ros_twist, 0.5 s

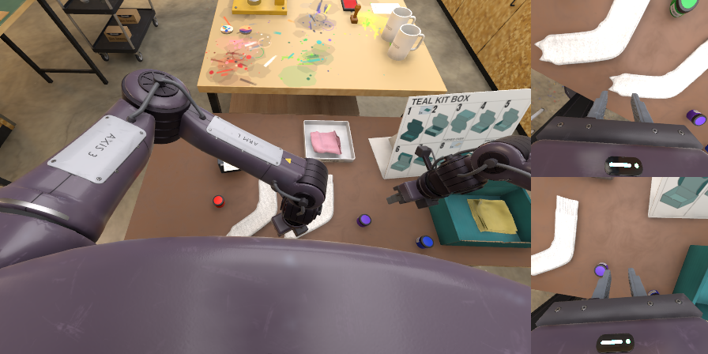R 368 -381 135, 12 7 -99, 26 -97 -4, 31. L 284 -65 96, 6 -1 -100, 49 -87 4, 42. Base. Camera 118 0 741, 45 2 -89, 5 -100 0

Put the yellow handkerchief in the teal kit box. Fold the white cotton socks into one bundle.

right_twist: {linear: {x: 0.052, y: 0.118, z: -0.003}, angular: {x: -0.09, y: 0.00, z: 0.63}}
right_gripper: {position: 0.034}
left_twist: {linear: {x: -0.002, y: 0.000, z: -0.020}, angular: {x: -0.01, y: 0.02, z: -0.02}}
left_gripper: {position: 0.040}
cmd_vel: {linear: {x: 0.000, y: 0.000}, angular: {z: 0.000}}
